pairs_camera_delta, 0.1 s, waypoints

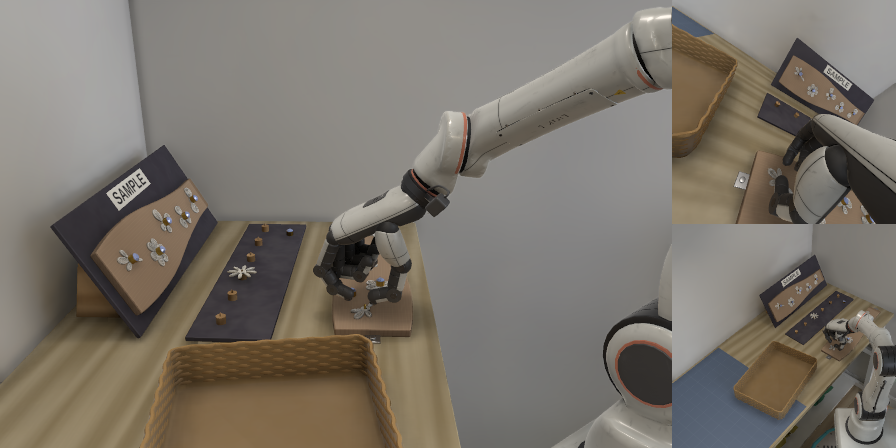R 39 121 953, -1 93 36, -96 -11 27, 9, tips 24 45 155, 25 88 157, 9 62 106, -14 57 94, -31 55 85. Base. Camera 482, -1 -94 -35

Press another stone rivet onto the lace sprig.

position x=-2 y=-8 z=+18 rotation rx=+0.0 ry=+4.0 rz=+1.5 grip=+1 thumb thumb_x=+0 thumb_y=+0 thumb_z=+0 index index_x=+0 index_y=+0 index_z=+0 middle middle_x=+0 middle_y=+0 middle_z=-1 ring ring_x=+0 ring_y=+0 ring_z=+0 little little_x=+0 little_y=+0 little_z=+0 | base forward=+0 left=+0 turn_left=+0.0
